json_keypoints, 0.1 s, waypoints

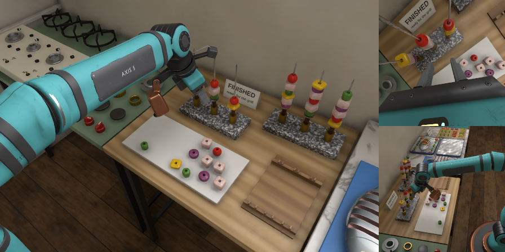R 687 -10 157, 31 -18 -93, -50 -86 0, 41. Camera 120 -371 737, 55 41 -73, 54 -84 -6
{"arm": {"points": [649.3, 12.6, 268.9, 702.4, 17.0, 157.1, 671.4, -36.1, 157.2]}}

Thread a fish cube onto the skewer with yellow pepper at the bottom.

{"arm": {"points": [636.5, 4.6, 246.3, 686.9, -9.2, 134.3, 641.6, -46.9, 134.1]}}
